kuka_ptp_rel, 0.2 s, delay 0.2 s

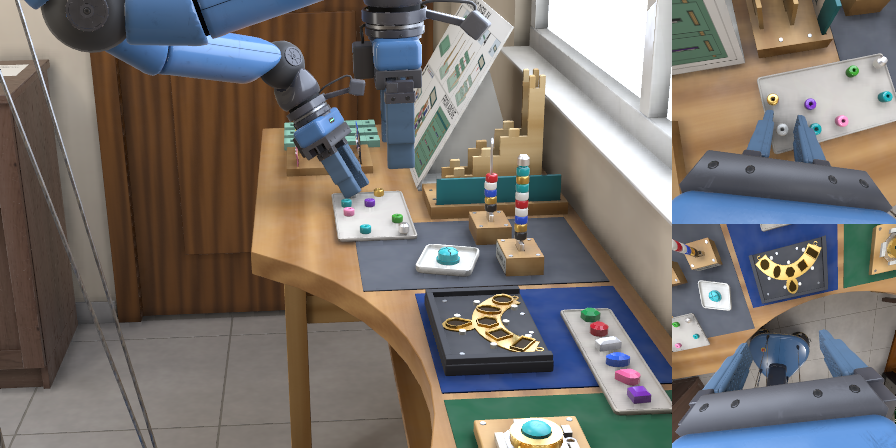R joints -24 30 76 0 -105 -172, 566 -2 228, 1 1 -100, 28 -96 0, 94. L joints 49 -4 79 30 -59 114, 401 441 26, 53 -5 -85, -9 -100 0, 30. Torso joints 830. Base. Camera 804 -1115 553, -25 90 -35, 97 26 -3

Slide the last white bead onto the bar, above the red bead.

L: GRIP(0.2)
